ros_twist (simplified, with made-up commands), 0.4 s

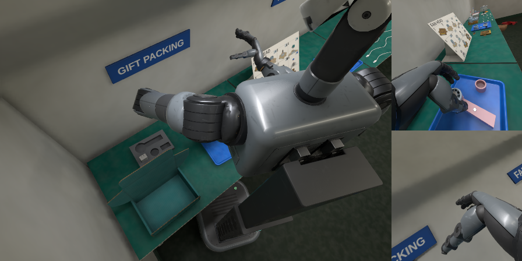R 542 -62 1242, 50 86 -7, 80 -43 42, 96, tips 17 -13 122, 29 106 123, 6 107 125, -18 107 121. L 349 -73 912, -17 -31 -94, -85 53 -3, 60, tips 17 -8 124, 27 -84 125, 6 -85 125, -13 -40 66. Base. Camera -169 314 1838, 48 -14 -87, -25 -97 2

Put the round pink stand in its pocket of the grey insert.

right_twist: {linear: {x: 0.000, y: 0.000, z: 0.000}, angular: {x: 0.00, y: 0.00, z: 0.00}}
right_gripper: {position: 0.096}
right_thumb: {thumb_x: 0.000, thumb_y: 0.000, thumb_z: 0.000}
right_index: {index_x: 0.000, index_y: 0.000, index_z: 0.000}
right_middle: {middle_x: 0.000, middle_y: 0.000, middle_z: 0.000}
right_ring: {ring_x: 0.000, ring_y: 0.000, ring_z: 0.000}
left_twist: {linear: {x: -0.018, y: -0.179, z: -0.057}, angular: {x: 0.12, y: 0.00, z: 0.19}}
left_gripper: {position: 0.060}
left_thumb: {thumb_x: 0.000, thumb_y: 0.000, thumb_z: 0.000}
left_index: {index_x: 0.000, index_y: 0.000, index_z: 0.000}
left_middle: {middle_x: 0.000, middle_y: 0.000, middle_z: 0.000}
left_ring: {ring_x: 0.000, ring_y: 0.000, ring_z: 0.000}
cmd_vel: {linear: {x: 0.000, y: 0.000}, angular: {z: 0.000}}
